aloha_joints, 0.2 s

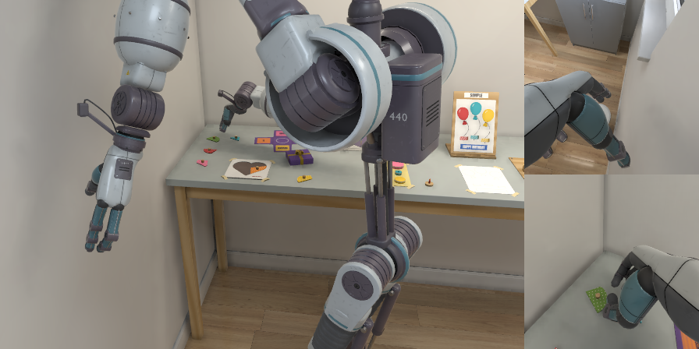R joints 46 35 -31 67 21 -55 76, 887 -434 47, 34 29 -90, 64 -77 0, 6, tips 24 39 133, 26 77 135, 9 54 93. L joints 146 -7 142 142 147 8 170, 364 512 272, 58 18 -80, 75 -51 42, 119, tips 21 14 152, 30 -130 154, 6 -130 154. Torso joints 569. Base. Camera -440 938 788, 56 -69 -45, -79 -62 -2
[2.544, -0.127, 2.484, 2.487, 2.573, 0.132, 2.961, 1.00, 0.021, 0.014, 0.152, 0.030, -0.130, 0.154, 0.006, -0.130, 0.154, 0.809, 0.613, -0.547, 1.178, 0.361, -0.966, 1.331, 0.05, 0.024, 0.039, 0.133, 0.026, 0.077, 0.135, 0.009, 0.054, 0.093, 0.569, 0.000, 0.000, 0.000]

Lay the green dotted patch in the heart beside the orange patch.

[2.545, -0.128, 2.484, 2.489, 2.573, 0.134, 2.961, 1.00, 0.021, 0.013, 0.152, 0.030, -0.130, 0.154, 0.006, -0.130, 0.154, 0.848, 0.553, -0.562, 1.088, 0.323, -0.934, 1.331, 0.05, 0.025, 0.039, 0.133, 0.026, 0.077, 0.135, 0.009, 0.054, 0.092, 0.569, 0.000, 0.000, 0.000]
